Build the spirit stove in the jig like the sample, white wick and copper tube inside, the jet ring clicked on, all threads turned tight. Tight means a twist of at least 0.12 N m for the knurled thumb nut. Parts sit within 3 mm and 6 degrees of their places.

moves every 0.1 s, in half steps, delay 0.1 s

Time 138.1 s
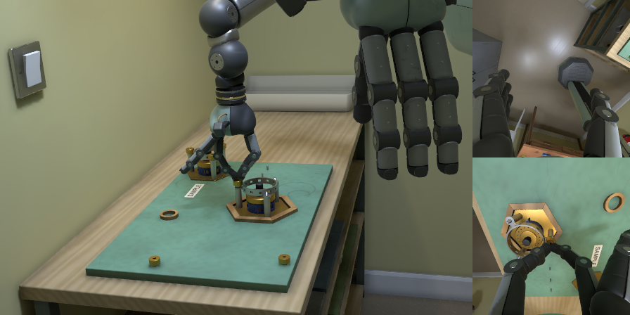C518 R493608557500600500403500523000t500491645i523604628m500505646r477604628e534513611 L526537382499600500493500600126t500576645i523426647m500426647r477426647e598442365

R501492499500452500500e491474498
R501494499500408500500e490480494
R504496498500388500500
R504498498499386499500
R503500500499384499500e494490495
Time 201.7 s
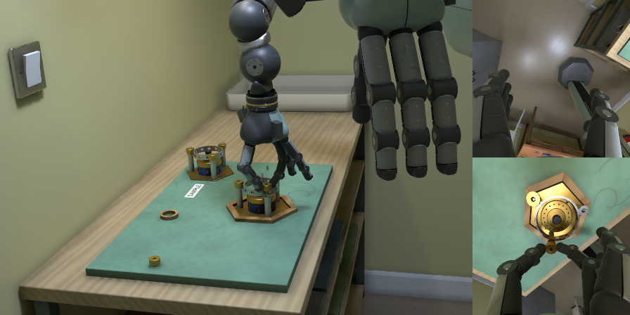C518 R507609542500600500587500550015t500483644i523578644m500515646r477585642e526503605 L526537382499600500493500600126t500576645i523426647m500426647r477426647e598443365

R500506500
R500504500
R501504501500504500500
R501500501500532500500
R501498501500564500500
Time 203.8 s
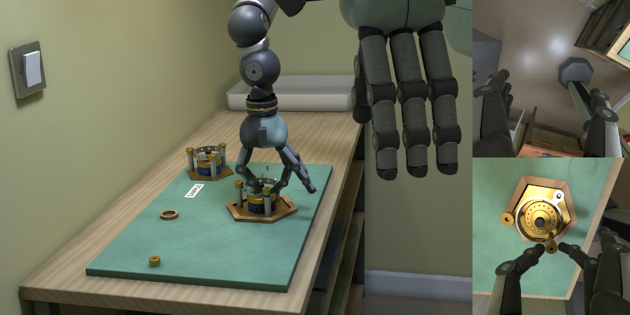C518 R507611542500600500600500493022t500480644i523580644m500519647r477587641e526507605 L526537382499600500493500600126t500576645i523426647m500426647r477426647e598443365

Rr500498502
R501496501
R503494500t500498500r500501500
R503488500e497488497
R503484500t500501500i500508495r500507495
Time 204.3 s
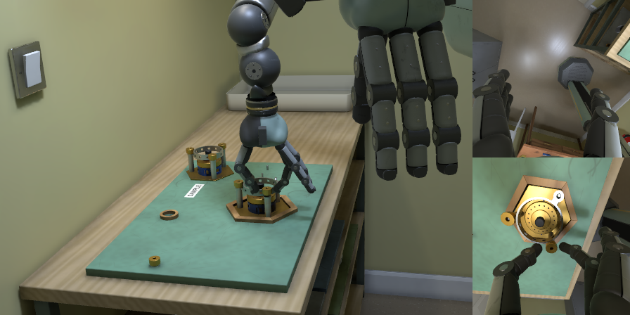C518 R507610542500600500600500493027t500476645i523581644m500521647r477586642e526506605 L526537382499600500493500600126t500576645i523426647m500426647r477426647e598443365

R501482499t500502500i500514492
R501484501i500513492r500511492
R501490501i500513491
Ri500508493
Ri500508493
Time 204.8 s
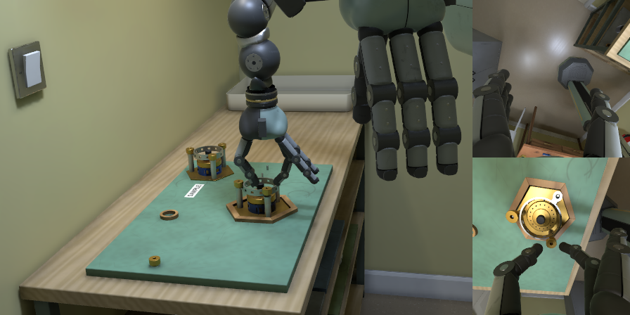C518 R507606542500600500600500493026t500477645i523595636m500521647r477594637e527504606 L526537382499600500493500600126t500576645i523426647m500426647r477426647e598442365

Ri500504497r500504496
R501498501500494500500t500502500i500505496m500498500r500505495
R501498501499452501500t500505500m500495500
R503498500499408501500t500505500
R504500501500388500500t500505500m500495500e494488495
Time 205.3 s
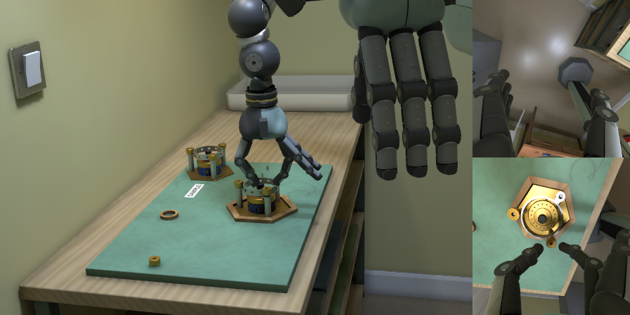C518 R507606542500600500600500507023t500478645i523601630m500519647r477598634e527504606 L526537382499600500493500600126t500576645i523426647m500426647r477426647e598442365

R503500503500384500500t500505500m500494500
R500498503500382500500t500505500m500495500
R500498503500384500500t500505500m500494500e496486496
R499498501500384500500t500505500m500494500
R500498500499384499500t500505500m500494500
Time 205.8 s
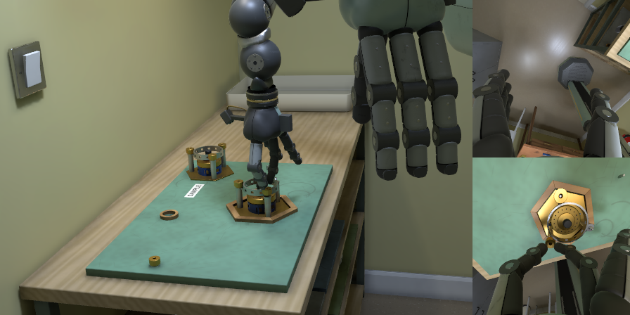C518 R507607542500600500541500591008t500485645i523601630m500512647r477598634e526500605 L526537382499600500493500600126t500576645i523426647m500426647r477426647e598443365

R501498499499382499500t500505500m500494500e492484491
R501500501500384500500t500505500
R501498501499384501500t500503500m500499500
R501498501500392500500t500506497i500500499m500490495r500504496
R501498501500432500500t500508497i500495504m500487494r500499501
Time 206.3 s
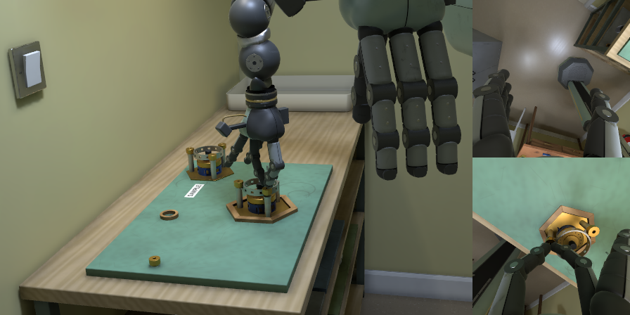C518 R507606542500600500430500572000t500491645i523601630m500506648r477598634e524496603 L526537382499600500493500600126t500576645i523426647m500426647r477426647e598442365

R500500500500476500500t500504498i500494505m500493497r500497502
Rr500498501
hold
Ri500504496r500507494
Rr500509492
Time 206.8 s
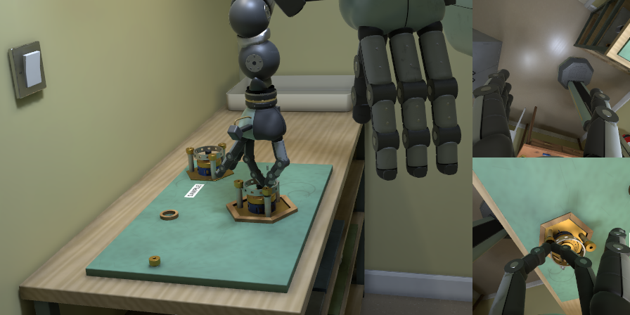C518 R507607542500600500417500556000t500491645i523594637m500505647r477594636e524496602 L526537382499600500493500600126t500576645i523426647m500426647r477426647e598442365

hold
hold
hold
Rr500501500
hold
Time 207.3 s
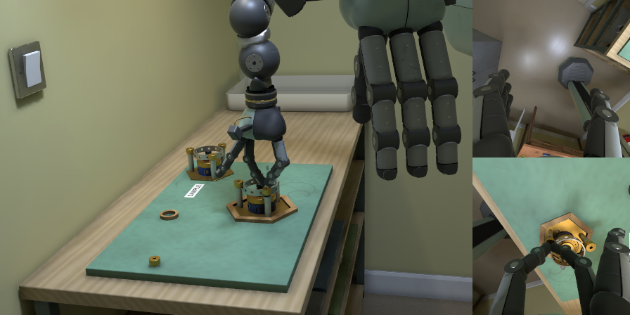C518 R507607542500600500418500557000t500491645i523594637m500505647r477603628e524496603 L526537382499600500493500600126t500576645i523426647m500426647r477426647e598442365

hold
hold
Rr500500499
Rr500501499
Rr500502498
Rr500504496
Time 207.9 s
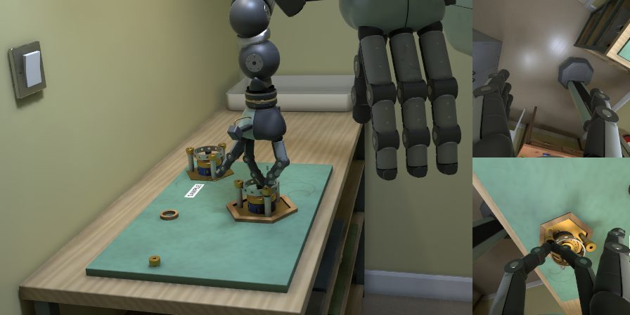C518 R507607542500600500418500557000t500491645i523594637m500505647r477603629e524496603 L526537382499600500493500600126t500576645i523426647m500426647r477426647e598442365

Rr500503497
R503508500
R503516500500506500500
R503512503500548500500r500501499e498510496
R503510503500592500500e500514500
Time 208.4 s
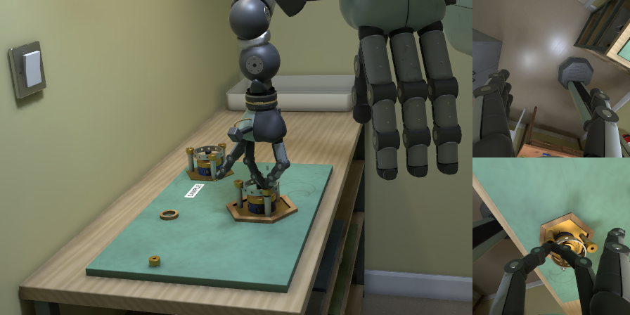C518 R507608542500600500418500558000t500491645i523594637m500505647r477605627e524497602 L526537382499600500493500600126t500576645i523426647m500426647r477426647e598442365

R503510503500612500500e502518504
R504510501500618500500e503520505
R504510501500618500500e503522503
R504510501500618500500e503520503
R506510500500618500500e503520503
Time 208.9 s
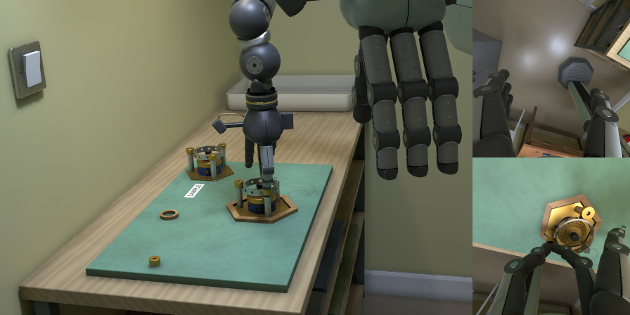C518 R507608542500600500502500600000t500492644i523594637m500506646r477605627e525500604 L526537382499600500493500600126t500576645i523426647m500426647r477426647e598442365

R506510500500620500500e503520503
R506510500500618500500e503520503
R504510498500618500500e501516501
R504510498500618500500
R503510497500618500500
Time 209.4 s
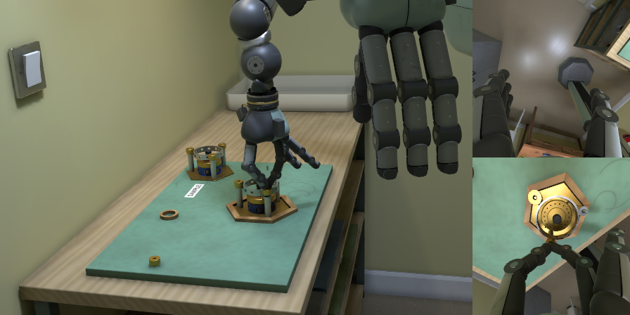C518 R507608542500600500594500534000t500492644i523594637m500506646r477605627e526504605 L526537382499600500493500600126t500576645i523426647m500426647r477426647e598442365

R503510497500618500500
R503510497500618500500e500518497
R503510497500618500500e500512500
R500508497500618500500e501514501
R500508497500620500500e501514501
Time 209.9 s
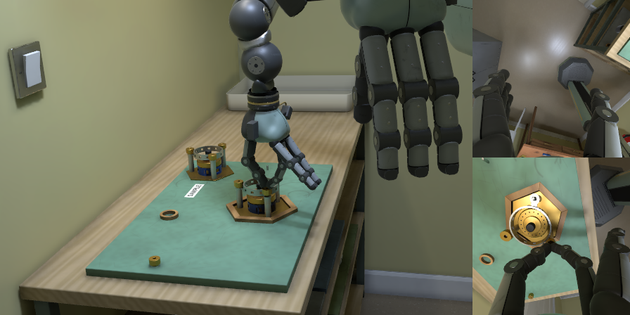C518 R508608542500600500581501441000t500492644i523594637m500505646r477605627e527507606 L526537382499600500493500600126t500576645i523426647m500426647r477426647e598443365

R501508499500618500500e501516499
R501508501500616500500e503516500
R501508501500618500500e503512503
R501508501500618500500e497498497
R503508503500618500500e497496497
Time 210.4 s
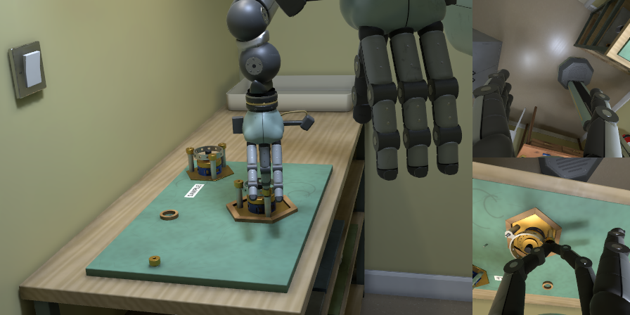C518 R507608541500600500484500401000t500492644i523594637m500505646r477605627e527509606 L526537381499600500493500600126t500576645i523426647m500426647r477426647e598442365

R503508503500618500500e501506501
R504508501499618501500e504514501
R504508501499618501500e506516502
R504508501500610500500e504514504
R503508500500570500500
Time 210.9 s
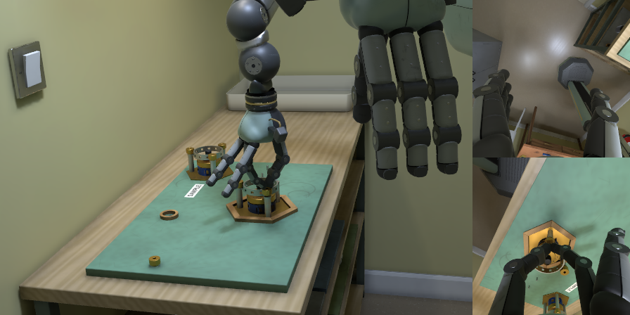C518 R507608542499600500405500468000t500491644i523594637m500505646r477605627e528510606 L526537382499600500493500600126t500576645i523426647m500426647r477426647e598442365

R504508498500526500500
hold
hold
R504500498
R504494498499494499500e496482499
R503492500500452500500e491472495
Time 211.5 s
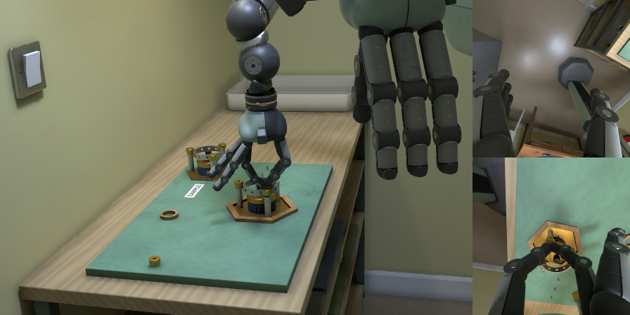C518 R507608542500600500400500499000t500491645i523594637m500505647r477605627e528511606 L526537382499600500493500600126t500576645i523426647m500426647r477426647e598443365

R501494499499408501500e491476492
R504498498500388500500
R506498500499384499500
R504498501499384499500
R503500503500384500500e494484495
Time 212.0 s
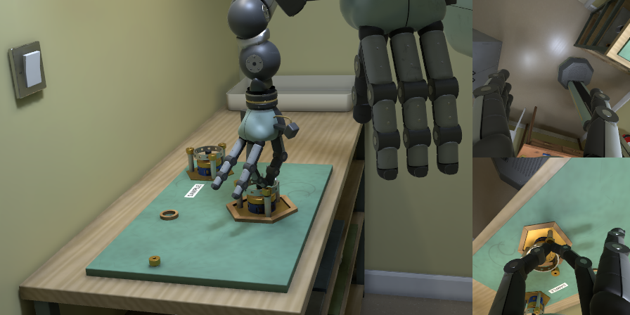C518 R507607541500600500430500428000t500491645i523594637m500505647r477605627e526506605 L526537381499600500493500600126t500576645i523426647m500426647r477426647e598443365

R501500501500386500500
R503498500500384500500
R504498501500384500500
R503498503500384500500
R503500503499384499500
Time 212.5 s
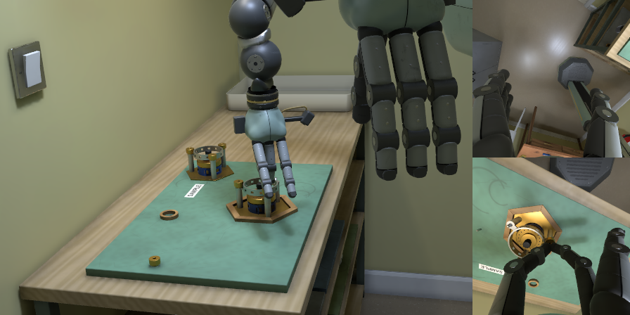C518 R507607541500600500531500405000t500491645i523594637m500505647r477605627e526503605 L526537381499600500493500600126t500576645i523426647m500426647r477426647e598442365

R501500501499384499500
R501500501500384500500
R503498503500384500500e496486496
R503498503500384500500
R501498501500384500500
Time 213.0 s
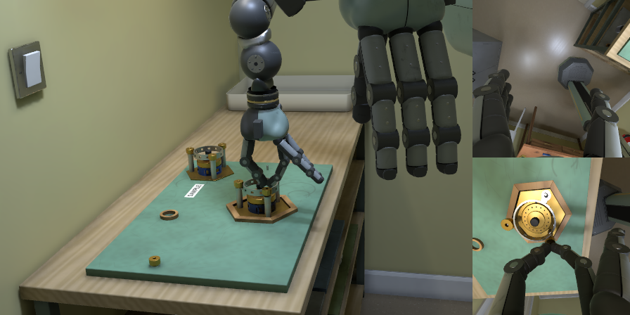C518 R508607542500600500600500493000t500491645i523594637m500505647r477605627e525500604 L526537382499600500493500600126t500576645i523426647m500426647r477426647e598442365

R501500501499384499500e496488496
R500500503499384499500
R500498503499384501500
R500500503500386500500e494484492
R500498503500384500500
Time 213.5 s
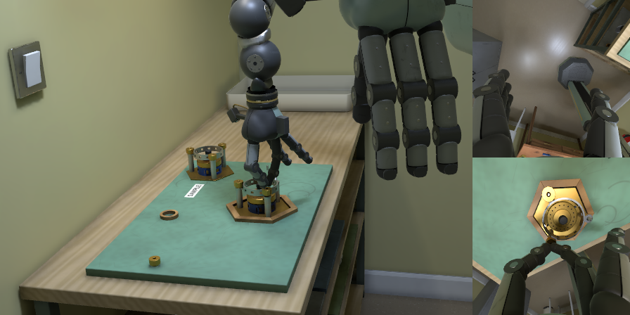C518 R507607542500600500561500579000t500491645i523594637m500505647r477605627e524498603 L526537382499600500493500600126t500576645i523426647m500426647r477426647e598442365

R501498501500384500500
R503498500499384499500e500506500
R500500500499384499500e503516505
R499500501500384500500
R500498500500390500500
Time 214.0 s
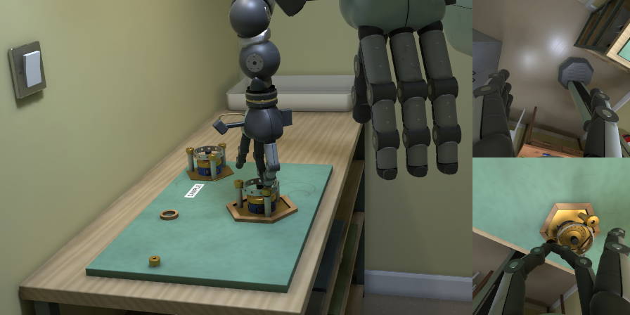C518 R507607542500600500459500591000t500491645i523594637m500505647r477605627e524497603 L526537381499600500493500600126t500576645i523426647m500426647r477426647e598443365

R501498499500432500500
hold
hold
hold
R503508503
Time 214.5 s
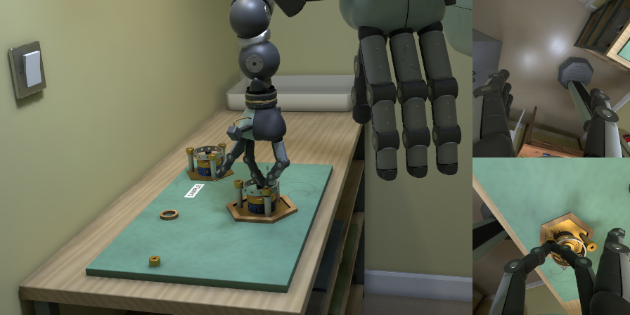C518 R507607542500600500419500558000t500491645i523594637m500505647r477605627e523496602 L526537381499600500493500600126t500576645i523426647m500426647r477426647e598443365

R503516503500508500500
R503512503500548500500
R503510503500592500500e503514505 Le496500499
R503510503500612500500e502518504
R503510503500618500500e503518505
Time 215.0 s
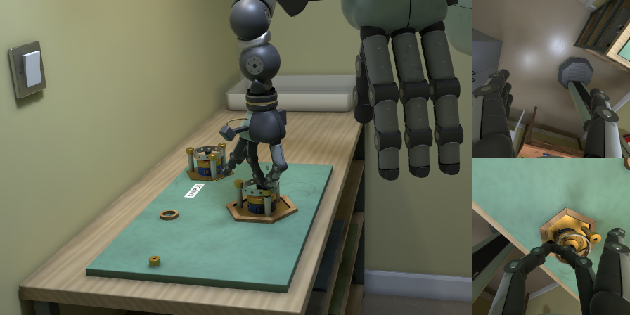C518 R507608542500600500452500588000t500491644i523594637m500505647r477605627e524498603 L526537381499600500493499600126t500576645i523426647m500426647r477426647e598443365

R504510501500618500500e503518505
R504510501501618501500e502520504
R504510501501616501500e502518504
R504510501500618500500
R506510500500618500500
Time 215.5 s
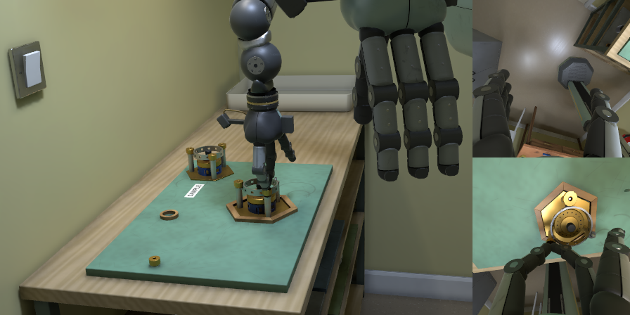C518 R507608542499600500546500589000t500492644i523594637m500505646r477605627e525501604 L526537382499600500493500600126t500576645i523426647m500426647r477426647e598443365

R506510500500618500500
R504510498500620500500e500516500
R504510498499618499500e500512497
R504510498499616499500
R504510498500618500500
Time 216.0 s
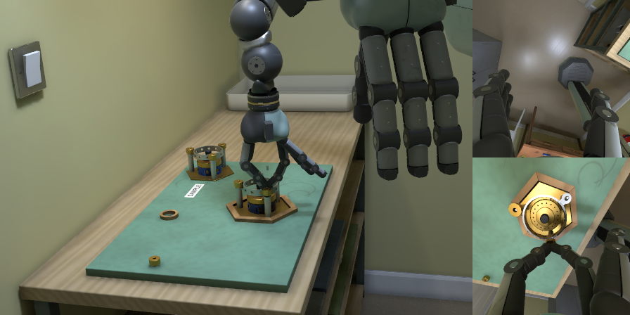C518 R507608542499600500599501490000t500492644i523594637m500505646r477605627e527505606 L526537382499600500493500600126t500576645i523426647m500426647r477426647e598442365

R503508497501618499500
R503508497500618500500e498516496
R501508499500618500500e500510500
R503508500499618499500
R503508500499618499500
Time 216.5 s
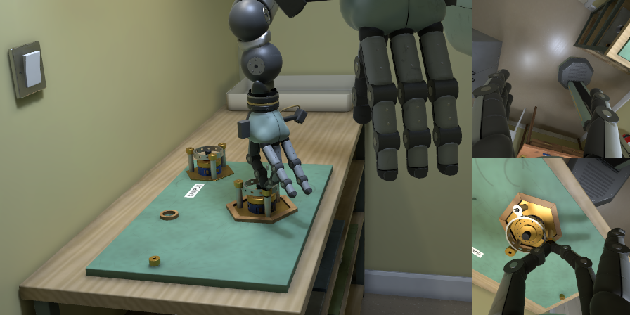C518 R507608541499600501547501412000t500492644i523594637m500505646r477605627e527508605 L526537382499600500493500600126t500576645i523426647m500426647r477426647e598443365

R503508500500618500500
R501508501500618500500e499502499
R501508501500618500500e494492495
R501508501500616500500e499500499
R501508501499616501500e503510500
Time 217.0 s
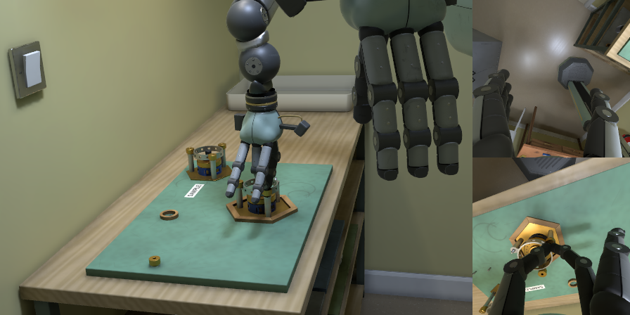C518 R507608542500600500443500418000t500491644i523594637m500504646r477605627e527509606 L526537382499600500493500600126t500576645i523426647m500426647r477426647e598443365

R501508501499618501500e504514501
R501508501500610500500e504514504
R503508500500570500500
hold
hold
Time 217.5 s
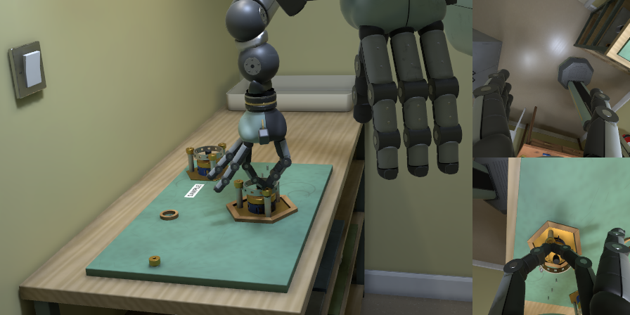C518 R507608542500600500400500497000t500491644i523594637m500504646r477605627e528510606 L526537382499600500493500600126t500576645i523426647m500426647r477426647e598443365

hold
R503500500
R503494500500494500500
R501492499499454501500
R501494499499408501500e490468494
R503496500500388500500
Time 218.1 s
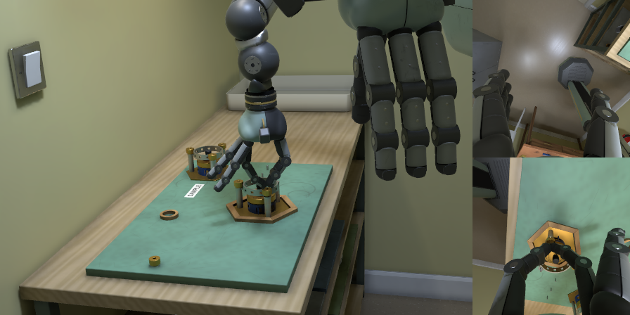C518 R507607542500600500401500484000t500491645i523594637m500505647r477605627e528510607 L526537382499600500493500600126t500576645i523426647m500426647r477426647e598443365

R503496500500386500500
R506500500499386499500e494488492
R504500501499384499500
R503498500500382500500
R504500501500384500500
